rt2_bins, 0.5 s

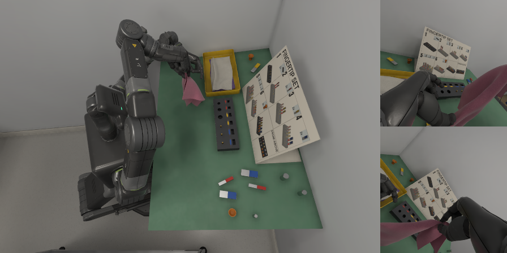R 460 35 332, 12 -34 -93, 96 -20 19, 0, tips 15 42 124, 16 57 125, 7 45 63, -10 43 56, -22 41 51. L 514 143 179, -33 -82 -47, -93 37 0, 44, tips 16 -7 124, 15 -87 126, 6 -43 74, -10 -40 66, -21 -39 60. Base. Camera 366 -441 846, 5 46 -89, 92 -38 -14

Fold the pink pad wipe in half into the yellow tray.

0 120 118 128 130 129 183 255 128 128 128 128 128 128 128 128 128 128 128 128 128 128 128 141 130 132 125 129 112 136 128 128 128 128 128 128 128 128 128 128 128 128 128 128 128 128 128 128
